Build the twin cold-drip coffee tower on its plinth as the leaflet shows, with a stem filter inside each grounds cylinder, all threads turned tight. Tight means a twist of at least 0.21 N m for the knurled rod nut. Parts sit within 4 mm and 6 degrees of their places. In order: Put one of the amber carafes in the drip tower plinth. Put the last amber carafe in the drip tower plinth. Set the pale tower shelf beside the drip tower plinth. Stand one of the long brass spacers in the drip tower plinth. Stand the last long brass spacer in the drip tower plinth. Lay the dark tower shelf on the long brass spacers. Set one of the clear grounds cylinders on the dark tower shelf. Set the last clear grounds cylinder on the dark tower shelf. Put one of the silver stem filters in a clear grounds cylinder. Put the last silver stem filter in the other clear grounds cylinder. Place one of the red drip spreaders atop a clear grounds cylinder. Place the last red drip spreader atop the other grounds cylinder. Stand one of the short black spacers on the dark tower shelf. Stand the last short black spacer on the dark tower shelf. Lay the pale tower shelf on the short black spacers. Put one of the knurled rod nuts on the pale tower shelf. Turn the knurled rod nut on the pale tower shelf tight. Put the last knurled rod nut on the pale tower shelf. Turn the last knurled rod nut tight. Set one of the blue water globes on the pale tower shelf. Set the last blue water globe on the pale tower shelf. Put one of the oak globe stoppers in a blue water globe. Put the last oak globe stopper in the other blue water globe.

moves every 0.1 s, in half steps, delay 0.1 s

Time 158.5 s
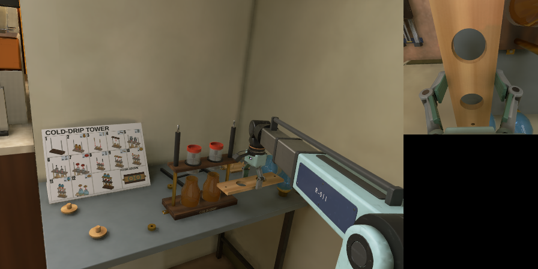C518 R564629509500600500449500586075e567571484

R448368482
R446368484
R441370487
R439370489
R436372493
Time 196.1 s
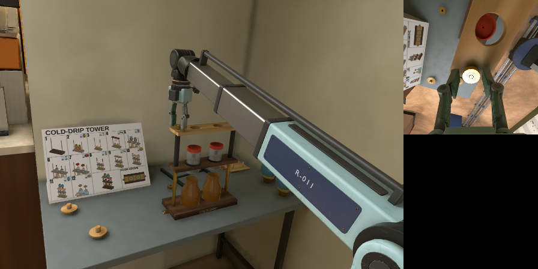C518 R488576500500600500592500460039e501525479

R500500500500376500461
R500500500500450500500
R500500500500534500500
R500500500500600500500
R498500500500628500500
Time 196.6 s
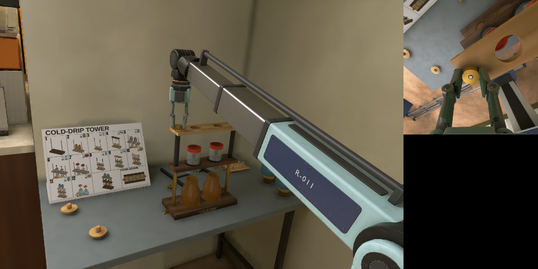C518 R488576500500600500600500491029e501525479

R498500500500638500500
R498500500500638500500
R498500500500640500500
R498500500500640500500
R498500500500640500500
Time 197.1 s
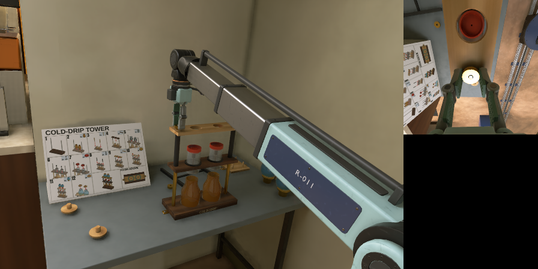C518 R489576499500600500538500408028e501525479

R498500502500638500500
R498500502500638500500
R498500502500640500500
R496500501500640500500
R498498502500640500500
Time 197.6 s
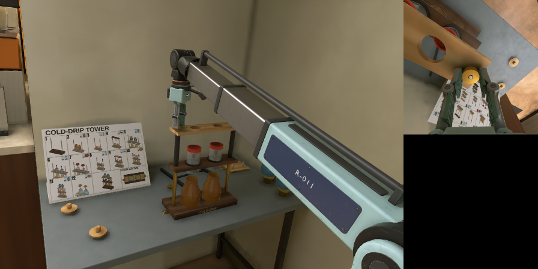C518 R489576499500600500451500413028e501525479

R497498504502638500500
R497498504502640500500
R497498504502640500500
R497498504502640500500
R497498504500640500500
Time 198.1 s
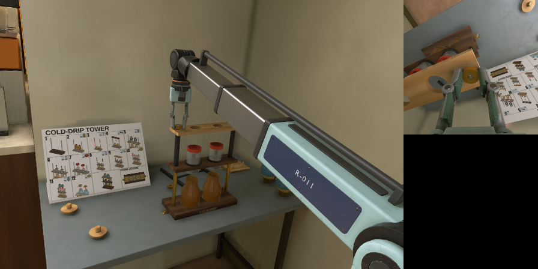C518 R488576499500600500400500494028e501525479

R499498504500638500500
R499498504500638500500
R499498504500640500500
R499498504500640498500
R500498502500640498500
